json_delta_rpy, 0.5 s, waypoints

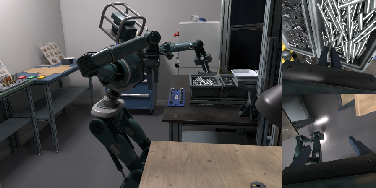R 309 -368 1098, 0 0 -100, 0 -100 0, 110. L 532 361 995, 34 21 -92, -94 13 -32, 11. Base. Camera 575 -1472 1410, -27 91 -30, 96 27 -4

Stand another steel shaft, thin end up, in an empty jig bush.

{"right": {"position": {"x": 0.0, "y": -0.3, "z": -0.1}}, "left": {"position": {"x": -57.6, "y": -53.0, "z": 54.9}, "rotation": {"roll": -5.2, "pitch": 17.9, "yaw": 7.6}, "grip": 0.00}, "base": {"forward": -0.1, "left": 0.1, "turn_left": 0.0}}
